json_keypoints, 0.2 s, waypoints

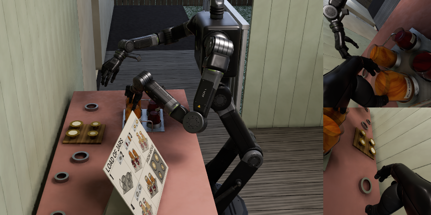R 523 -200 133, 34 2 -94, 43 89 17, 66, tips 15 6 125, 24 87 126, 6 88 126, -10 40 66, -22 39 59. L 390 62 119, 31 -7 -95, -5 99 -9, 58, tips 16 -10 124, 24 -83 125, 6 -82 125, -10 -43 55, -22 -42 51. Base. Camera 354 1930 1026, -5 -90 -44, -100 5 1
{"right": {"points": [481.9, -201.5, 245.8, 503.9, -237.8, 125.6, 541.2, -161.3, 140.3], "thumb": [14.9, 5.9, 124.6], "index": [23.9, 86.9, 125.6], "middle": [6.0, 87.6, 125.5], "ring": [-10.1, 40.3, 65.7], "little": [-21.6, 39.2, 59.5]}, "left": {"points": [352.6, 69.7, 233.1, 387.5, 100.1, 115.8, 391.6, 23.0, 122.7], "thumb": [15.8, -10.1, 124.4], "index": [24.4, -83.1, 125.4], "middle": [5.9, -82.2, 125.2], "ring": [-10.2, -43.4, 55.4], "little": [-22.0, -41.8, 50.6]}, "base": [0.0, 0.0, 0.000]}

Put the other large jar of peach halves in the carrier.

{"right": {"points": [481.9, -201.6, 245.8, 504.0, -237.9, 125.5, 541.2, -161.5, 140.3], "thumb": [15.0, 5.3, 124.6], "index": [23.8, 87.8, 125.6], "middle": [6.0, 88.2, 125.5], "little": [-21.3, 39.3, 59.6]}, "left": {"points": [352.7, 69.5, 233.1, 387.7, 92.8, 116.4, 391.5, 30.6, 121.9], "thumb": [15.8, -29.1, 122.4], "index": [23.4, -74.1, 125.4], "middle": [5.9, -73.2, 124.2], "ring": [-10.3, -43.7, 55.2], "little": [-21.6, -41.7, 50.7]}, "base": [0.0, -0.1, 0.000]}
